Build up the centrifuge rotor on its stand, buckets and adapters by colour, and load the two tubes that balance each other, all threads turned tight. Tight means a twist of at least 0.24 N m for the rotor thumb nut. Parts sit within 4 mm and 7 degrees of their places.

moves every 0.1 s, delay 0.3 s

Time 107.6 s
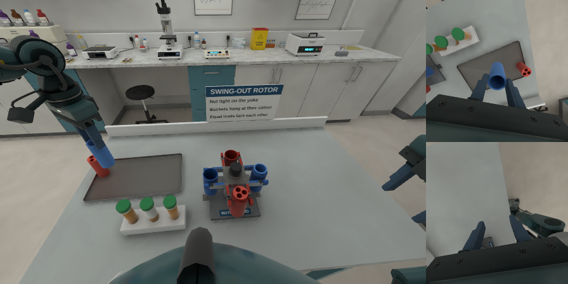C543 R592576287500600500507500400053e634543228 L424575329499600500412500547038e380517268

L567500493
L566500493
L566499493
L566500493
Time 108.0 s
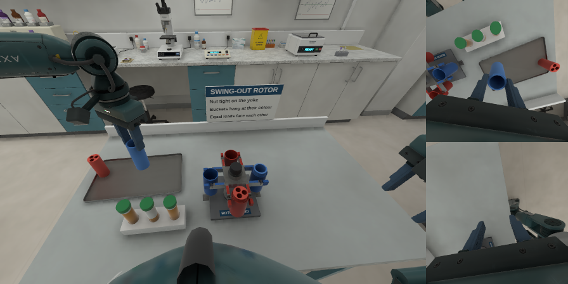C543 R592576287500600500507500400053e634543228 L448575326499600500412500547038e393511280

L566500493e553492520
L557500494
L542500495
L524500497
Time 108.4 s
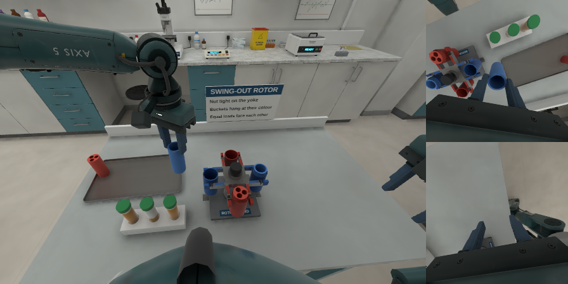C543 R592576287500600500507500400053e634543228 L476575322500600499412500547038e412507292

L510499499
hold
hold
hold
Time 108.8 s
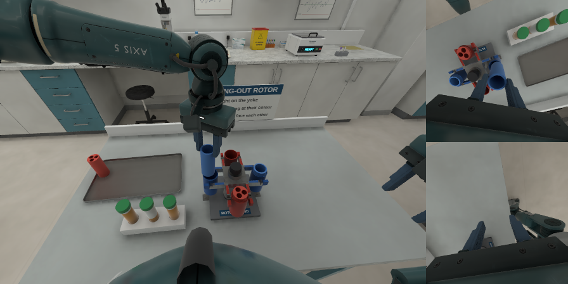C543 R592576287500600500507500400053e634543228 L498575320500600499412500547038e428506296

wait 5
L500501500
L501503501
L501505501
L500505500
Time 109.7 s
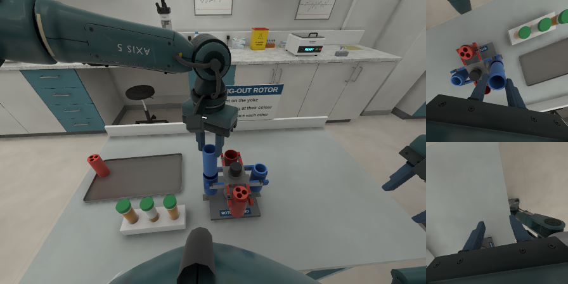C543 R592576287500600500507500400053e634543228 L498575320500600499412500547038e428506296

L500505500
L500506500501500500500
L500506500
L500504500
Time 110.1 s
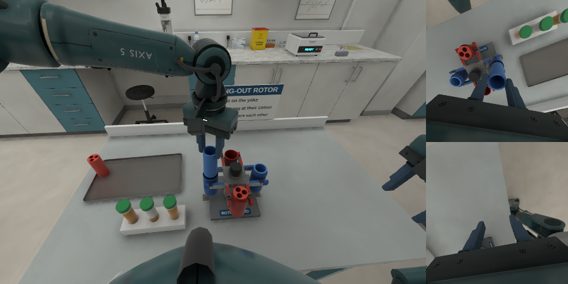C543 R592576287500600500507500400053e634543227 L499577320500600499412500547038e429506297

hold
hold
L500508500
L500518499
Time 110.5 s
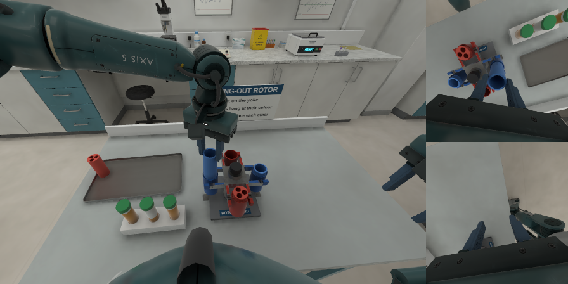C543 R592576287500600500507500400053e634543228 L499579320500600500412500547038e429507297

L500529499
L500533500
L500531500
L500525500
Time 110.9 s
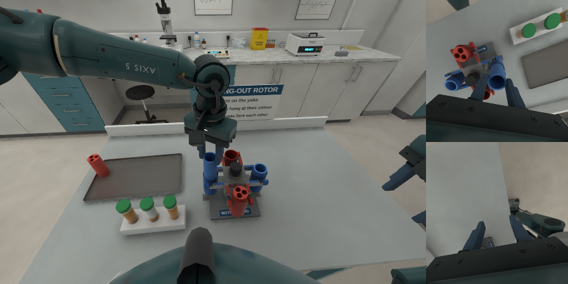C543 R592576287500600500507500400053e634543228 L499584320500600500412500548038e429509298

L500517500
L500510500
hold
L500501500500500500510
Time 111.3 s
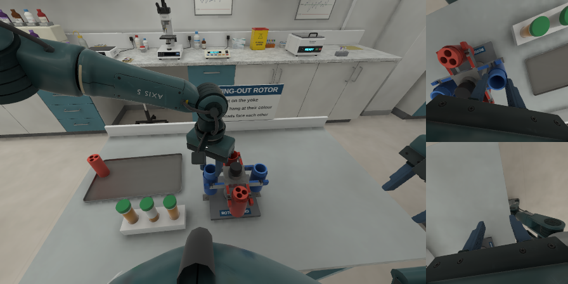C543 R592576287500600500507500400053e634543228 L499596320500600500412500548038e430515300

L500500500
hold
hold
hold
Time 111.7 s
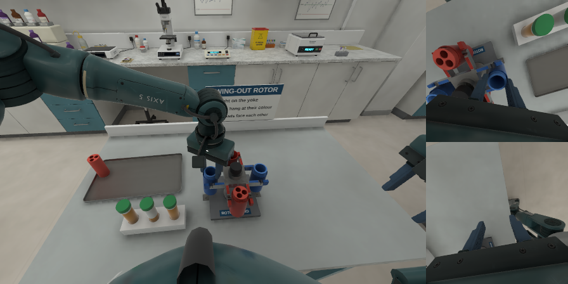C543 R592576287500600500507500400053e634543228 L499597320500600500412500548042e431516301

hold
L500491500
L498482500
L489482502500500500503
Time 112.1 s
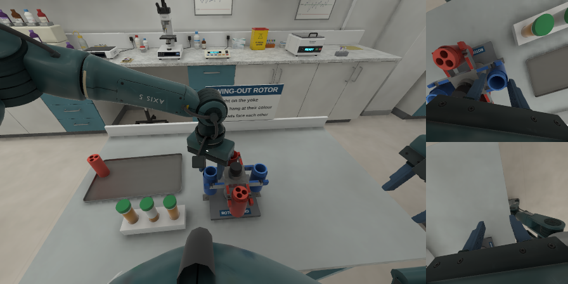C543 R592576287500600500507500400053e634543228 L499597320500600500412500548048e431516301

L476490505
L458498510e466497490
L443502514e455499485
L436504515
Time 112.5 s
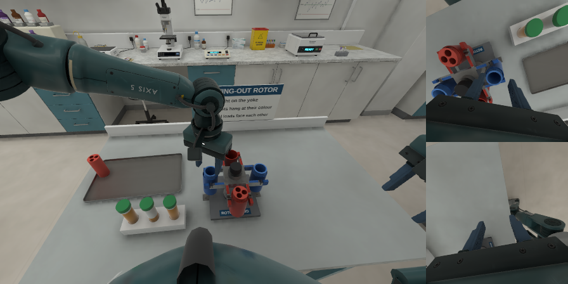C543 R592576287500600500507500400053e634543228 L496592320500600500412500548051e428514300

L434506515
L434508514
L435509515
L434510515
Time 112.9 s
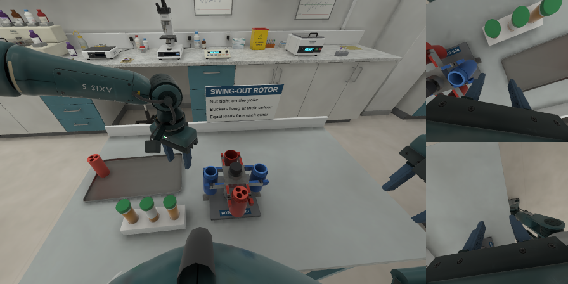C543 R592576287500600500507500400053e634543228 L473593326500600500412500548051e411514294

L435511515e471511479
L435512515e474511479
L435511515e478511481
L435510514e482512484
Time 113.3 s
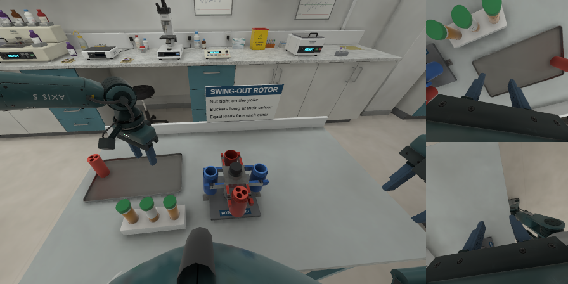C543 R592576287500600500507500400053e634543227 L445596332500600500412500548051e394519285

L435508515e485512486
L437506515e489510489
L440504514
L454503510
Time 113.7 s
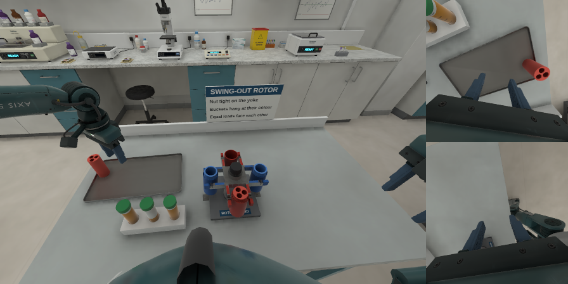C543 R592576287500600500507500400053e634543227 L418601339500600500412500547051e384524276

L471502507
L487500504
hold
L500500500
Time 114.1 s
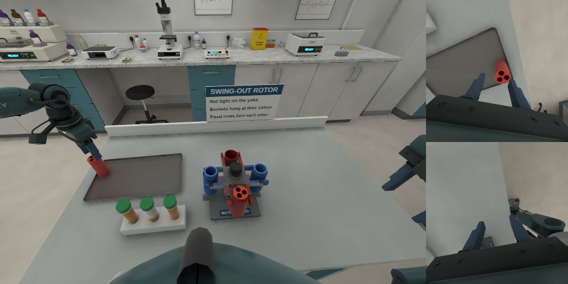C543 R592576287500600500507500400053e634543227 L396603344500600500412500547051e380528273

hold
hold
L501505501
L502510502
L501514501499500500500
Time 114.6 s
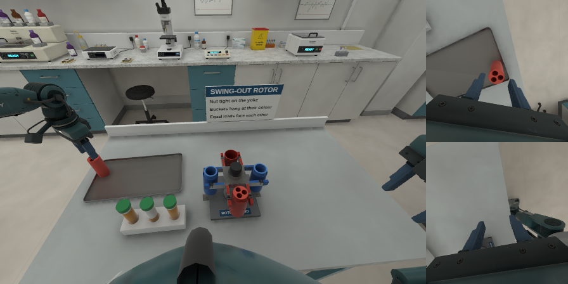C543 R592576287500600500507500400053e634543228 L394603345500600500412500548051e380528273

L500514500
L500510500
L500506500
L500503500
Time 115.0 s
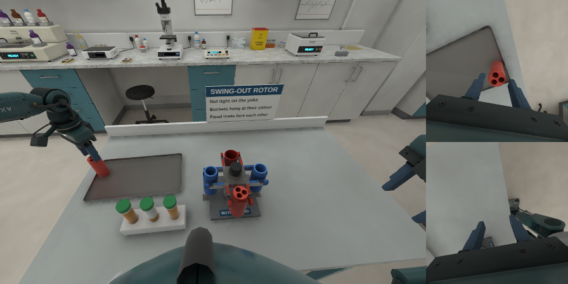C543 R592576287500600500507500400053e634543228 L394606345500600500412500548051e381530274

hold
hold
hold
L500500500500500500481
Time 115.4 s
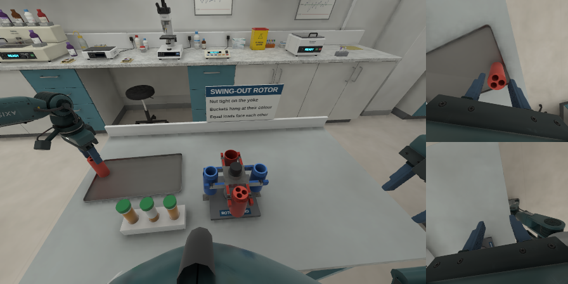C543 R592576287500600500507500400053e634543228 L394610345500600500412500548051e381531275

hold
hold
hold
hold
L500500500500500500493
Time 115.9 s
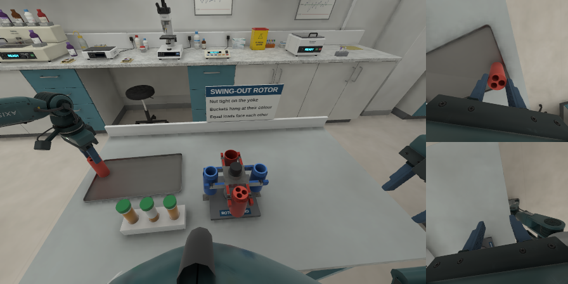C543 R592576287500600500507500400053e634543228 L394610345500600500412500548039e381531275

L500494500500500500504
L500483500
L503468500
L507455500e501480496
L521447500500502500500
L540444499500505500500
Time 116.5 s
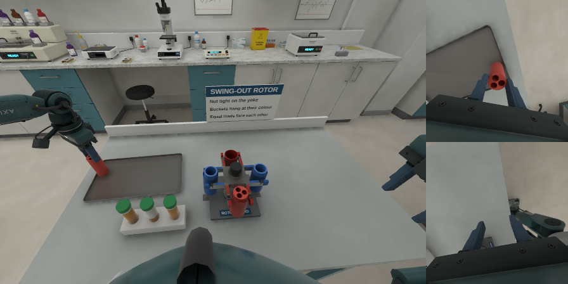C543 R592576287500600500507500400053e634543227 L394607345500600500412500548038e381530274

L555451498500507500500
L563460498500508500500
L566476497500508500500e522481517
L567489497500508500500e525485520
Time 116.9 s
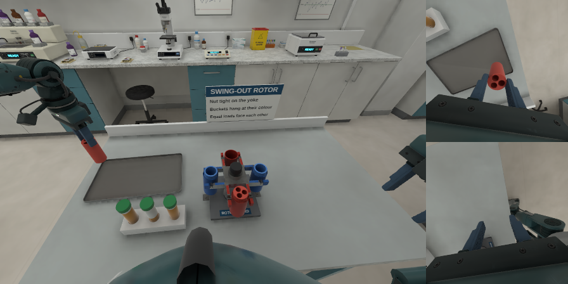C543 R592576287500600500507500400053e634543228 L403586345500600500414500550038e382521273

L567498497500508499500e528489522
L566500498500509499500
L566500498500509500500
L567500498500508500500
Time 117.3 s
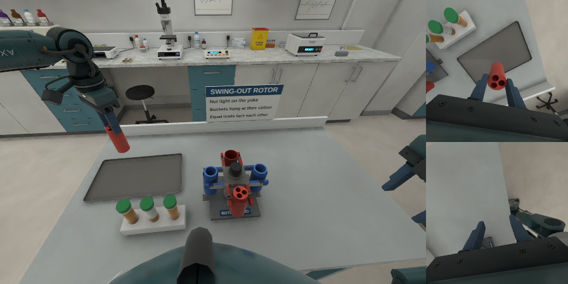C543 R592576287500600500507500400053e634543228 L426575344499600500419499559038e391513279

L567500498500508499500
L567500498500508499500
L567500497500508500500e549497519
L566500497500508500500e551498516
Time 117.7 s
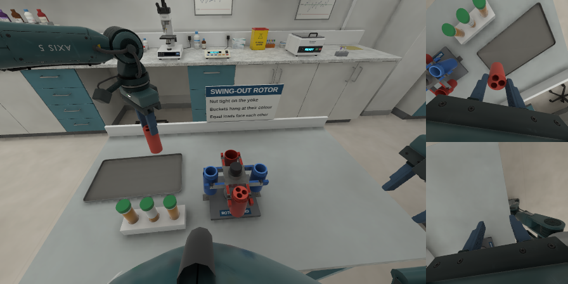C543 R592576287500600500507500400053e634543228 L457575342499600500428499569038e405511289

L567499497500508499500e553501513
L566500498500508499500
L561500498501508500500
L552500498501507500500
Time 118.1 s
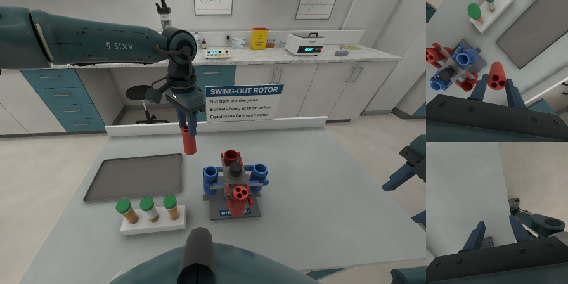C543 R592576287500600500507500400053e634543228 L486575341499600500437500577038e425510298

L535499498501505500500
L517499499
L505500500
hold
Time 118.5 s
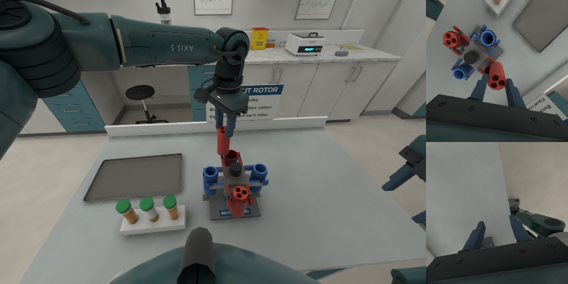C543 R592576287500600500507500400053e634543227 L509575340499600500445500583038e447513300

hold
hold
hold
hold
